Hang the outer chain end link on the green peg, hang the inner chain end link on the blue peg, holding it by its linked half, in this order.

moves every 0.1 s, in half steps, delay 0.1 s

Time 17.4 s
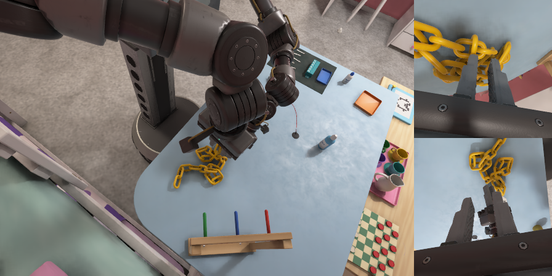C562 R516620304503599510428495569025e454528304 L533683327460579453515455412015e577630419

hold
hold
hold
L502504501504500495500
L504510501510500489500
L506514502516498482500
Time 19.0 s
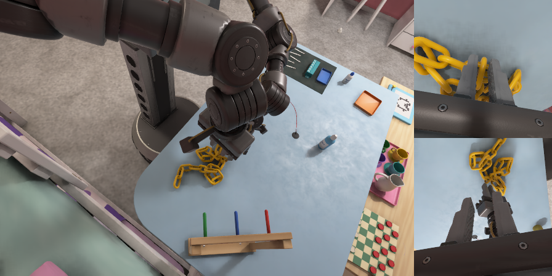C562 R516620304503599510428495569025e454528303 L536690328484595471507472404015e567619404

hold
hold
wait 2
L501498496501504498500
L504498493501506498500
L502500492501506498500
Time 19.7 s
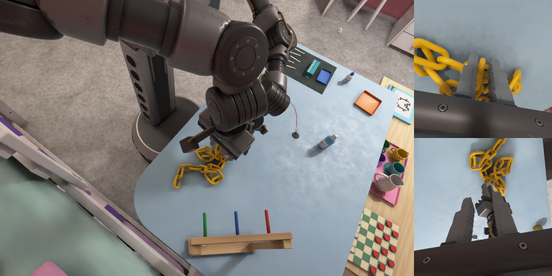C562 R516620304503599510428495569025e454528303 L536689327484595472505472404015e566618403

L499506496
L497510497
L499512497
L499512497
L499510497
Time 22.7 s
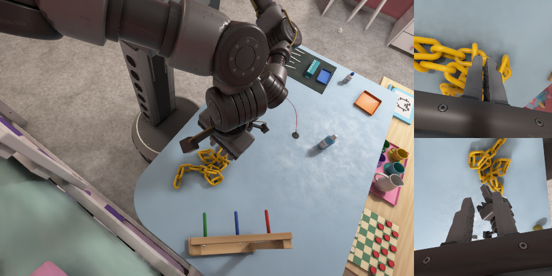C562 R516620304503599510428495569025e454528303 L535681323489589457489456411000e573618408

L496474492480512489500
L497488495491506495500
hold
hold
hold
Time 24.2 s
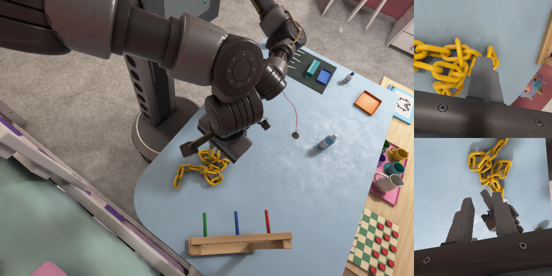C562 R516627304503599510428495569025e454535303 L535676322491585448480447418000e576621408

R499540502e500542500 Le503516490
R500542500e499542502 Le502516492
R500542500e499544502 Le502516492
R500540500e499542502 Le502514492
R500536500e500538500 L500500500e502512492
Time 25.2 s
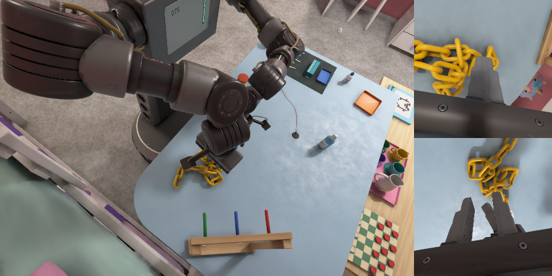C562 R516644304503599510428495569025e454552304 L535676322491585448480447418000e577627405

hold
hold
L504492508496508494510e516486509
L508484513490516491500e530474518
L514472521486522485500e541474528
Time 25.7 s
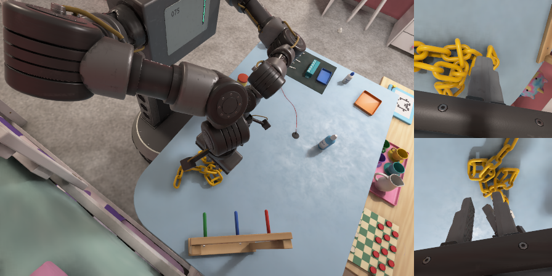C562 R516644304503599510428495569025e454552303 L535674323491583446474445421003e580624407

R501502503500502500500 L517468526483528482513
R501512503502508501500e497518489 L517462526482530479500
R501524504504516501497e497534476 L515464524481530481505
R501536504504526499500e496540473 L511464518481530481500
R500546506506532500500e496540473 L508466515482530479500
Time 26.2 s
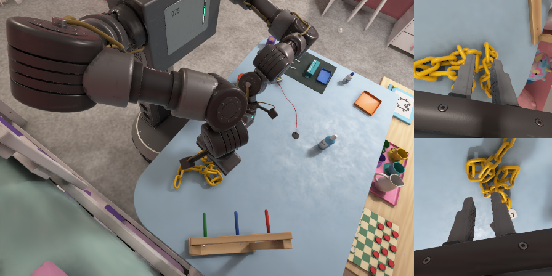C562 R516648305504599512436493576022e454557300 L539666329489575435446441440021e590621416

R499550510506534500500 L503472509482530479500
R501550511506534500500 L501478504483530482505
R501550509506536500500 L501484504483532482500
R502550507508536501497 L501482504481532481500
R501548509508534501500 L499482502481530481500
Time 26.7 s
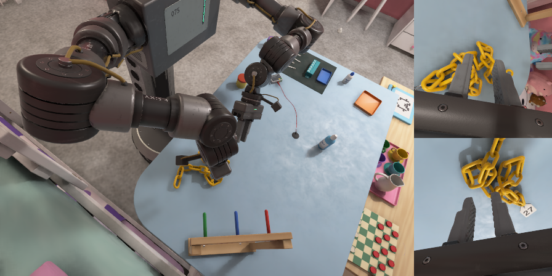C562 R516661307508598516462488592022e453567294 L540660330483567428423445467026e596622423

R501550509506534500500 L499482502481530481505
R501550509506536500500 L497482503482530479500
R502550507506536500500 L497482503482530479503
R502548507506534500500 L497482501481530481500
R499548508506534500500 L497482501481532481500
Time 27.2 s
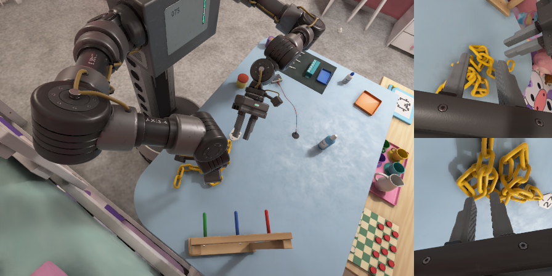C562 R517674309513597519492482598019e453577290 L539655331474558423410457497034e600624429

R500540506506528500500 L497480503481532481500
R501528504504520501500 L497478503479530481505
R501514503502510501500 L495480503481530481500
L495482503482530479503
L497480503482530479500
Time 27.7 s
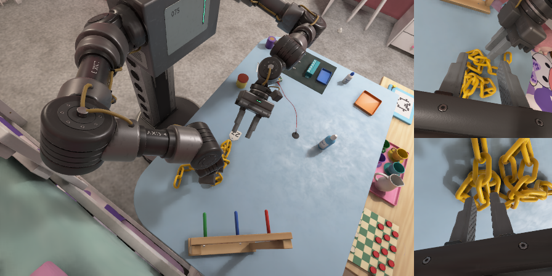C562 R517680310515597520507479598019e453581289 L538650331463551422407475528042e602625434

L497480503481530481500
L497480503481532481500
L497482503481530481504
L497486503484526484500
L497490501489518488500
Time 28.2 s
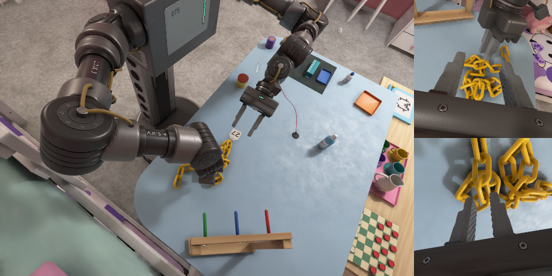C562 R517680310515597520507479598019e452581289 L537646332451546426416497554046e604623436

hold
L499498502
hold
R500500500
hold
R500502500504502501500
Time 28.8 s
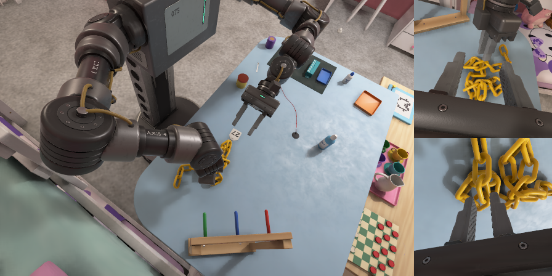C562 R517680310515597520507479598019e452581289 L537645332450545427418500557046e604622436

R501506498508502502500
R503510499513502506500
R503512497518502510500
R505514497520502511500e528502505
R504514499522504511500e535494509 L500500500
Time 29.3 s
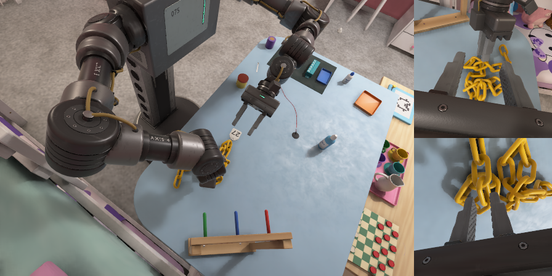C562 R517682309511595529510470595019e456583289 L537645332450546427418500557046e604622436

R504514501518502508500e535494509
R503516503513502506500e529496507
R501518504e523494507
R501516504e515496505
R502512507e510498503
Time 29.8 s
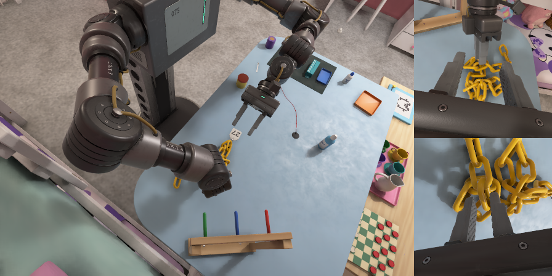C562 R518686310506592540514460591019e463582291 L537645332450546427418500557046e604622436

R502512507e508500502
Re506502502
R499510502500500500481
hold
hold
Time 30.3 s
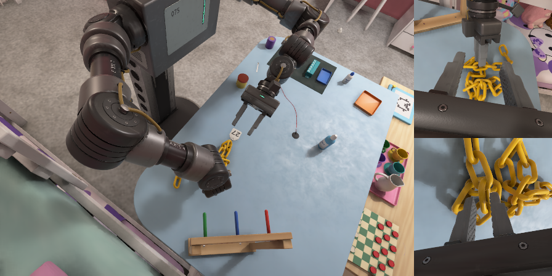C562 R518687310506592540513460591019e464581291 L537645332450545427418500557046e604622436

hold
hold
hold
hold
L501502496500502500500
hold
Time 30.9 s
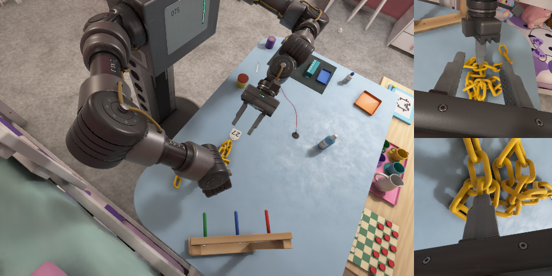C562 R518686311506591540513459590000e464581291 L537645333450545427418500557046e604622436

hold
hold
hold
hold
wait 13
R497504495
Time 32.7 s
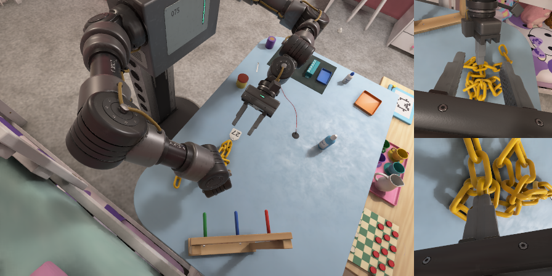C562 R518686311506591540513459590000e464581291 L537645332449545427418500557046e604622436

R496494492496500499534
R496490492489502496500
R497486495481506494500
R497490503471508491500
R499494510466508489500
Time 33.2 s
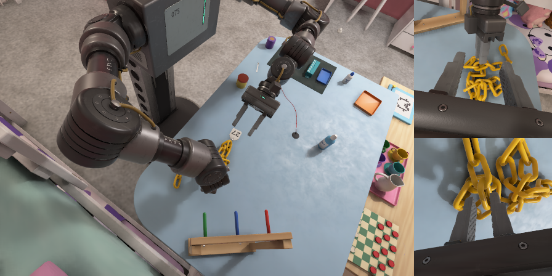C562 R518684310511595529515469594033e460577292 L537645332449545427418500557046e604622436

R498500512464508488500 L499500502
R499502508466508487500
R500510506472508489500
R502516507480506491500
R504522506
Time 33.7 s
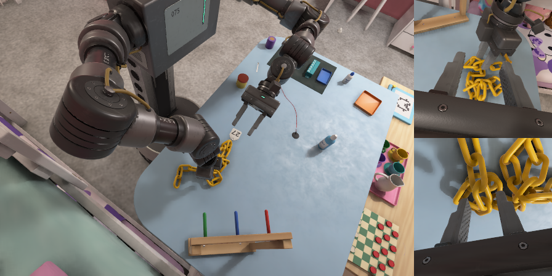C562 R518686312521598503519493598034e462574293 L537645332449545427418500557046e604622436

R506522502
R504520499
R503514499
hold
hold
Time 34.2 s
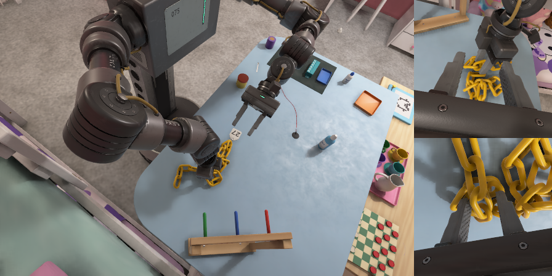C562 R519690312522598501520494598034e464577293 L537645332449545427418500557046e604622436

hold
R500500500500500500466
hold
hold
hold
hold
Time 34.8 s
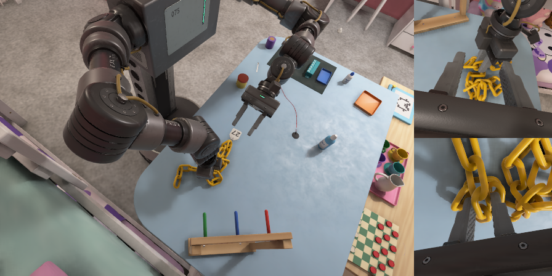C562 R519690312522598501520494598020e464577293 L537645332449545427418500557046e604622436

hold
hold
hold
R500484500
R498466499
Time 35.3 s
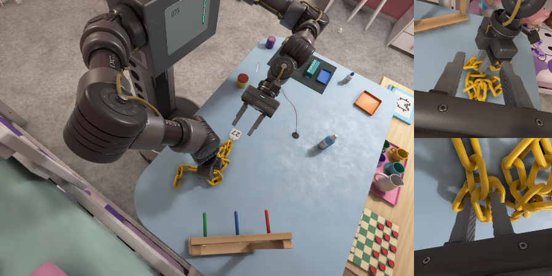C562 R519690312522598501520494598020e464576293 L537645332449545427418500557046e604622436

R499446497e479466508
R499434497497498501500e469468505
R501420496494492500500e466462508
R501410492491484501500
R502404492487478502500e472442522
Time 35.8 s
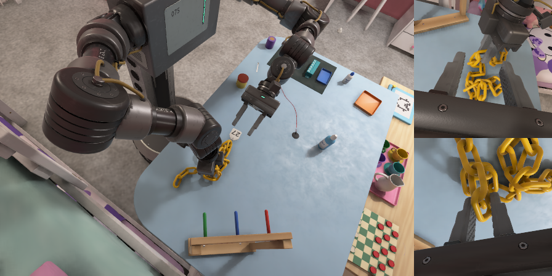C562 R519674311522598500516497599020e456566295 L537645332449545427418500557046e604622436

R502398492485474501500e471448524
R504396493485474501500e471450524
R502398492485474501500e474458523
R504396495485474501500e473458525
R503400497485476499500e474466521
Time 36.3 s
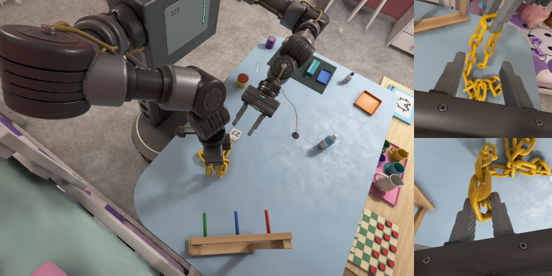C562 R519648309522597492494510599020e448554301 L537645332449545427418500557046e604622436

R504400499486478498500e475470519
R506404500486478498500e476468522
R506408502486478498500
R508406502487476496500
R507404504489478496500
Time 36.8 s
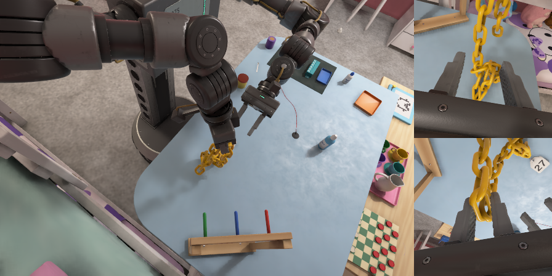C562 R520624309526595485474522594020e442545308 L537645332449545427418500557046e604622436

R505404504489478496500
R505406504487478496500
R507408504487478496500
R504422506490482497500e488476525
R503442505492488498500
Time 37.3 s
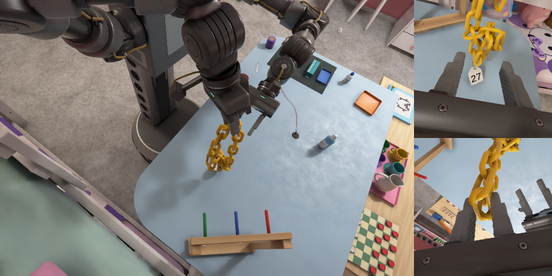C562 R522600310532593481458532585020e437536317 L537645332449545427418500557046e604622436

R502470501496494499500
hold
hold
hold
hold
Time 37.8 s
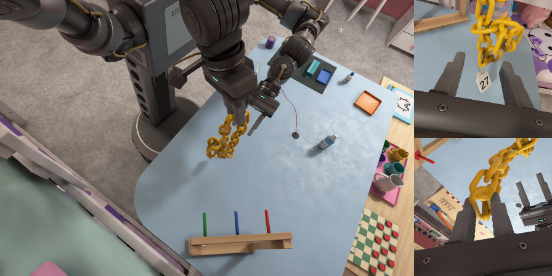C562 R522595310534592480455534582020e436535318 L537645332449545427418500557046e604622436

hold
hold
hold
hold
hold
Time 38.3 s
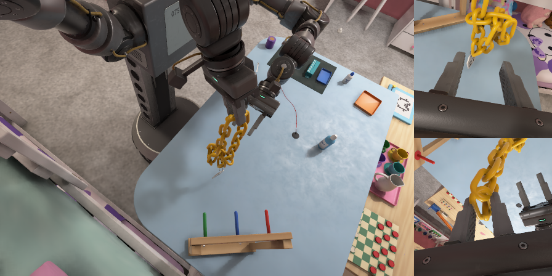C562 R522595310534592480455534582020e436535318 L537645332449545427418500557046e604622436

hold
hold
hold
hold
hold
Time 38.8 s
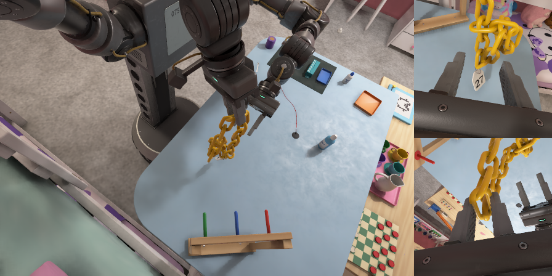C562 R522595310534592480455534582020e436535318 L537645332449545427418500557046e604622436

hold
hold
hold
hold
hold
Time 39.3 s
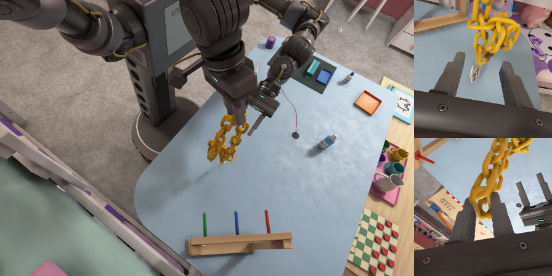C562 R522595310534592480455534582020e436535318 L537645332449545427418500557046e604622436

hold
hold
hold
hold
hold
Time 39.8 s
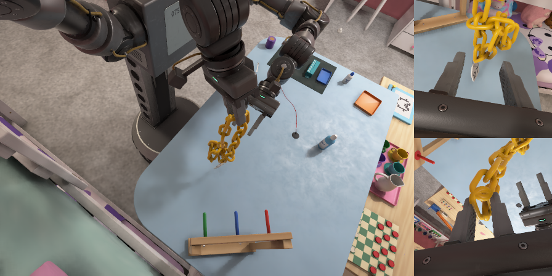C562 R522595310534592480455534582020e436535318 L537645332449545427418500557046e604622436

hold
hold
hold
hold
hold
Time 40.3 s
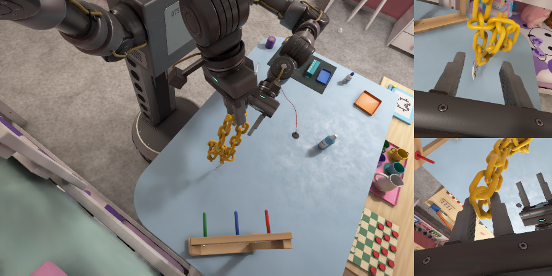C562 R522595310534592480455534582020e436535318 L537645332449545427418500557046e604622436

hold
hold
hold
hold
hold
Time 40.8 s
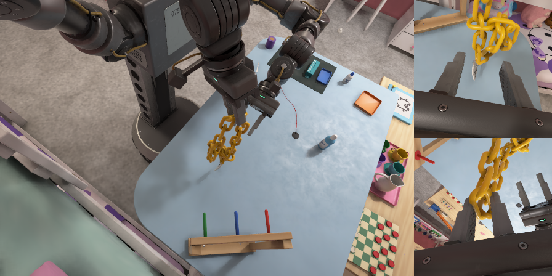C562 R522595310534592480455534582020e436535318 L537645332449545427418500557046e604622436

hold
hold
hold
hold
hold
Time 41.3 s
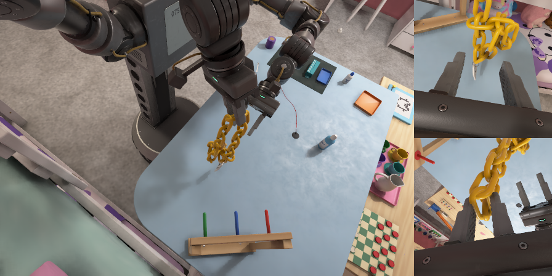C562 R522595310534592480455534582020e436535318 L537645332449545427418500557046e604622436

hold
hold
hold
hold
hold
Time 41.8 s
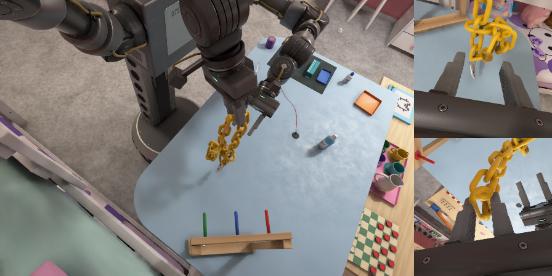C562 R522595310534592480455534582020e436535318 L537645332449545427418500557046e604622436

hold
hold
hold
hold
hold
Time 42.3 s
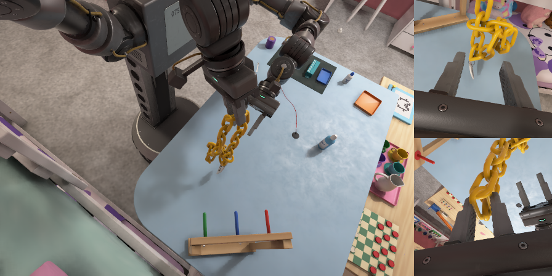C562 R522595310534592480455534582020e436535318 L537645332449545427418500557046e604622436

hold
hold
hold
hold
hold
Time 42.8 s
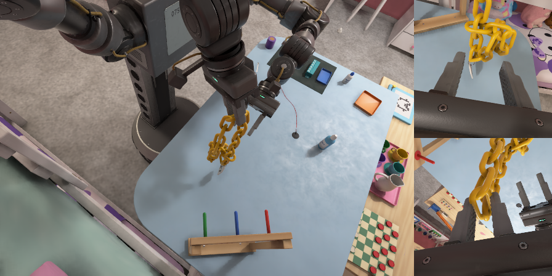C562 R522595310534592480455534582020e436535318 L537645332449545427418500557046e604622436

hold
hold
hold
hold
hold
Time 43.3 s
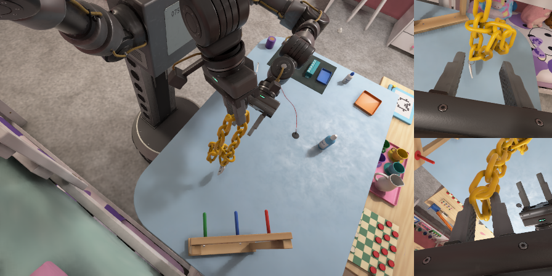C562 R522595310534592480455534582020e436535318 L537645332449545427418500557046e604622436

hold
hold
hold
hold
hold
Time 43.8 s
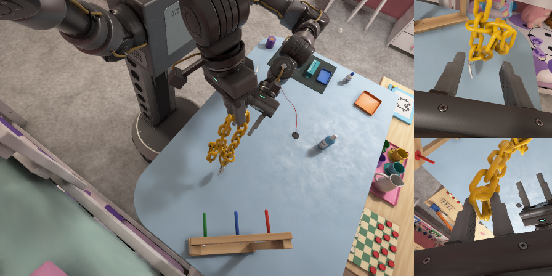C562 R522595310534592480455534582020e436535318 L537645332449545427418500557046e604622436

hold
hold
hold
hold
hold
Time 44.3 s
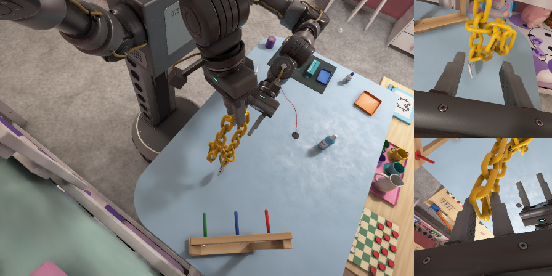C562 R522595310534592480455534582020e436535318 L537645332449545427418500557046e604622436

hold
hold
hold
hold
hold
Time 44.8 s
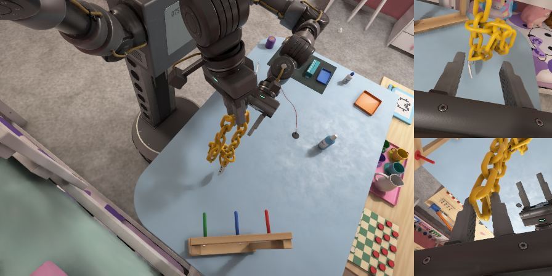C562 R522595310534592480455534582020e436535318 L537645332449545427418500557046e604622436

hold
hold
hold
hold
hold
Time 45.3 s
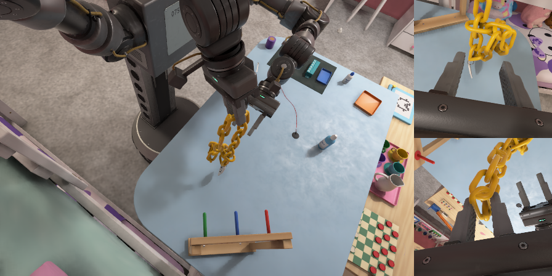C562 R522595310534592480455534582020e436535318 L537645332449545427418500557046e604622436

hold
hold
hold
hold
hold
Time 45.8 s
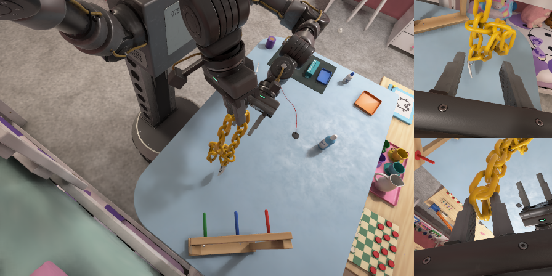C562 R522595310534592480455534582020e436535318 L537645332449545427418500557046e604622436

hold
hold
hold
hold
hold
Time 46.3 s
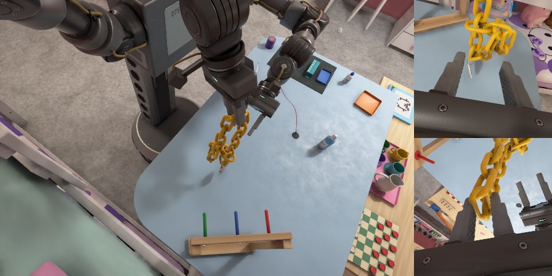C562 R522595310534592480455534582020e436535318 L537645332449545427418500557046e604622436

hold
hold
hold
hold
hold
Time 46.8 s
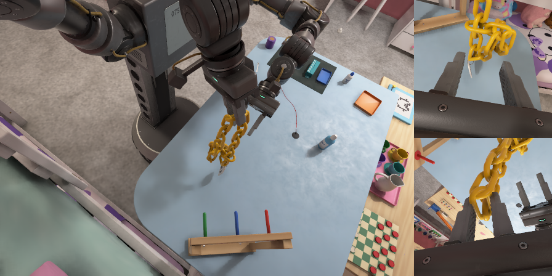C562 R522595310534592480455534582020e436535318 L537645332449545427418500557046e604622436

hold
hold
hold
hold
hold
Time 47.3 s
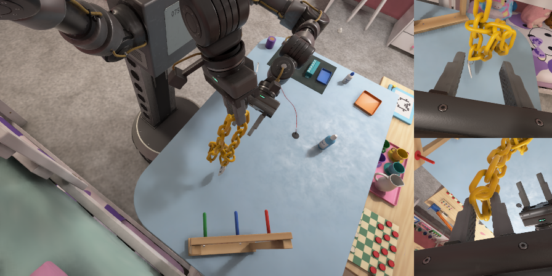C562 R522595310534592480455534582020e436535318 L537645332449545427418500557046e604622436

hold
hold
hold
hold
hold
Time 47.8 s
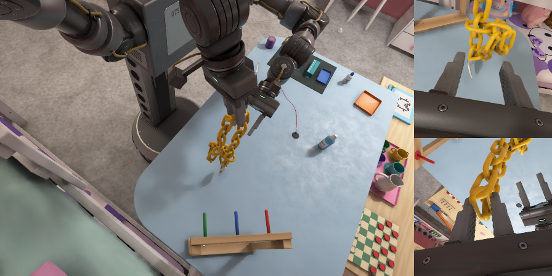C562 R522595310534592480455534582020e436535318 L537645332449545427418500557046e604622436

hold
hold
hold
hold
hold
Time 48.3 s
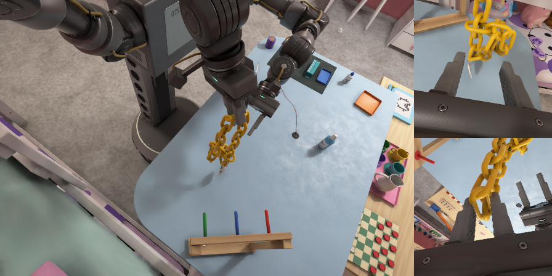C562 R522595310534592480455534582020e436535318 L537645332449545427418500557046e604622436

hold
hold
hold
hold
hold
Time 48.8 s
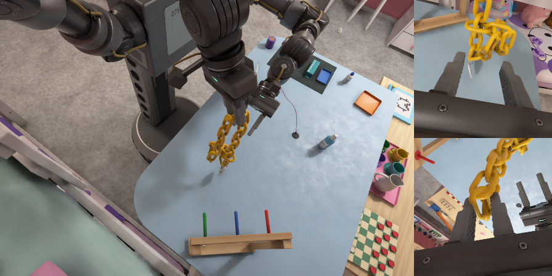C562 R522595310534592480455534582020e436535318 L537645332449545427418500557046e604622436

hold
hold
hold
hold
hold
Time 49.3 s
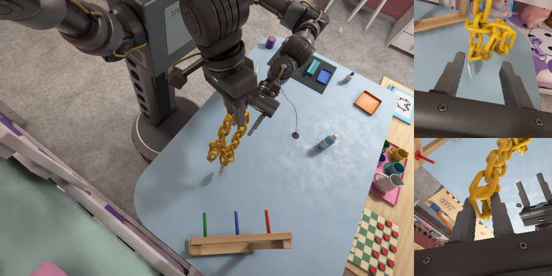C562 R522595310534592480455534582020e436535318 L537645332449545427418500557046e604622436

hold
hold
hold
hold
hold
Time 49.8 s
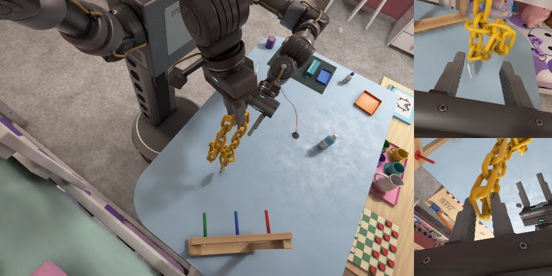C562 R522595310534592480455534582020e436535318 L537645332449545427418500557046e604622436

hold
hold
hold
hold
hold
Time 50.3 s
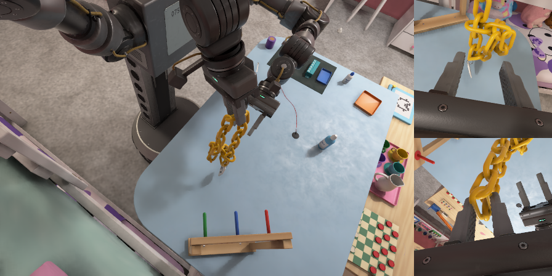C562 R522595310534592480455534582020e436535318 L537645332449545427418500557046e604622436

hold
hold
hold
hold
hold
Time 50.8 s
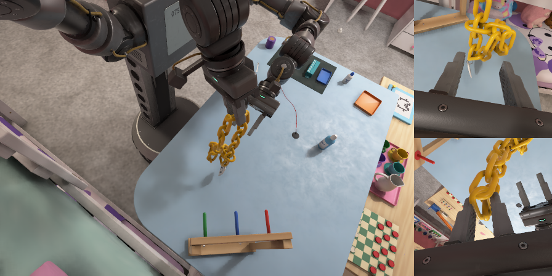C562 R522595310534592480455534582020e436535318 L537645332449545427418500557046e604622436

hold
hold
hold
hold
hold
